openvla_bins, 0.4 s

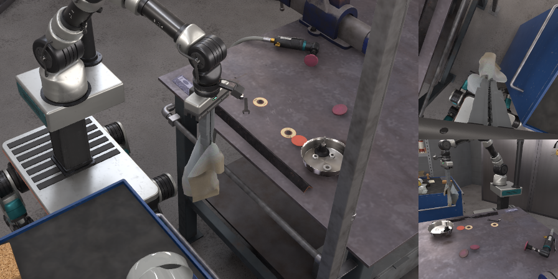R -7 0 1639, -1 74 68, -59 54 -60, 3. Camera 2162, 1 -74 -67

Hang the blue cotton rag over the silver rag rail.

112 171 90 128 161 159 11
